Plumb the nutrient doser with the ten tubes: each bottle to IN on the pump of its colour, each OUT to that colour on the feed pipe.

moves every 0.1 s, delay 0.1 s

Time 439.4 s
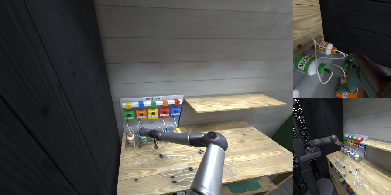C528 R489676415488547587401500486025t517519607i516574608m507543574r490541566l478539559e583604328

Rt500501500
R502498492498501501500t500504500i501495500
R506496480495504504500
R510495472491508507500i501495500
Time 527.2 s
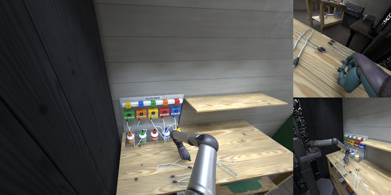C528 R587718376532594509528500404002t518534607i518557608m507545563r490542556l478542551e578613333

R499510499502500494500
R499521499503500488500
R498530499505499484500
R498530500505499483500t501516491i504484489r500501500e478527514
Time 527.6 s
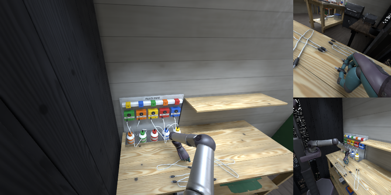C528 R587722376539591511528500404002t518534607i518557608m507545563r490542556l478542551e576615334

R499521499504499488500t500506497i501494497
R500511498502500493500t500499500i500501500r500499500
R500503499t500496500i500503500r500499500
Rt500494501i499505500
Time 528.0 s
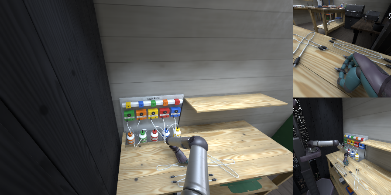C528 R587729376551585515529500404003t518533607i518557609m507545563r490542556l478542551e571623337

Rt500490501i499511499m500499505r500499504l500499504
Rt499496499i499508499m500499506l500499503
Rt499499499m500500506r500499507l501498506
Ri500501500m500500506l501500503
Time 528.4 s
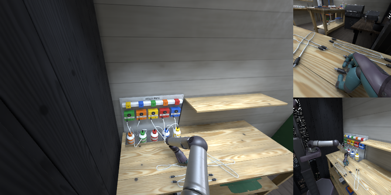C528 R587729376551585515529500404015t518525607i517567608m507544567r490541560l478541554e570623338

Ri500499500m500500506r500500504l500500503
Rr500500502l500500502
Rr500500502
hold
Rl501500501
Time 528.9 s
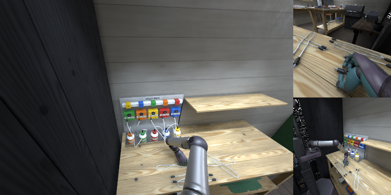C528 R587729376551585515529500404013t517527606i517566608m507544574r490540565l478540558e570623338

Rr500500501
R500499499500502503500l501499501
R500499500498506509500
R500499501497509514500
R500500501496511517500
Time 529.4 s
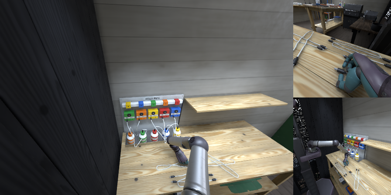C528 R587729376547588512525500403013t517527606i517566608m507544574r490540566l479539560e571623337

R500501501497509515500
R500501500
R499501500
R499502499500501501500
